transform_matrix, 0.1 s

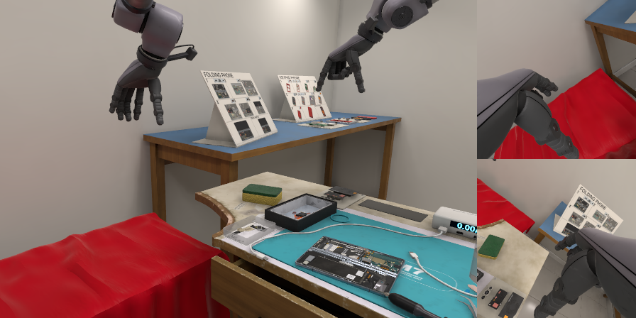R 334 -494 1059, 0 0 -100, 100 0 0, 72, tips 15 -12 123, 26 105 124, 5 44 75, -11 40 69, -27 37 63. L 619 -70 984, 0 0 -100, -100 0 0, 96, tips 15 12 123, 26 -105 124, 5 -106 125, -16 -106 122, -40 -102 103. Base. Camera -87 378 1077, 65 -72 -23, -74 -67 2
right matrix: 0.000 1.000 0.000 0.334 1.000 0.000 0.001 -0.494 0.001 0.000 -1.000 1.059; gripper: 0.072; thumb: 0.015 -0.012 0.123; index: 0.026 0.105 0.124; middle: 0.005 0.044 0.075; ring: -0.011 0.040 0.069; little: -0.027 0.037 0.063
left matrix: 0.000 -1.000 0.000 0.619 -1.000 0.000 0.000 -0.070 0.000 0.000 -1.000 0.984; gripper: 0.096; thumb: 0.015 0.012 0.123; index: 0.026 -0.105 0.124; middle: 0.005 -0.106 0.125; ring: -0.016 -0.106 0.122; little: -0.040 -0.102 0.103
base: 0.000 0.000 0.000

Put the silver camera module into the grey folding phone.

right gripper: 0.070; index: 0.026 0.102 0.125; middle: 0.005 0.044 0.074; ring: -0.011 0.040 0.066; little: -0.027 0.038 0.059
